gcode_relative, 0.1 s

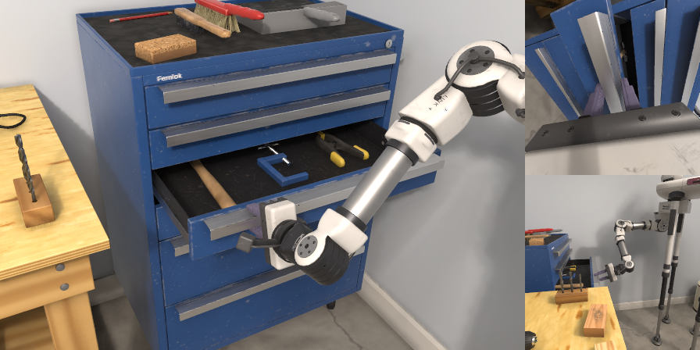R 436 614 65, 69 66 -29, 21 20 96, 30. Camera -328 404 628, 83 22 -51, 27 -96 3

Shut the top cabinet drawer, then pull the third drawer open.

G91 G1 X-17.3 Y-17.0 Z0.0 A0.0 B0.0 C0.0 S21.6
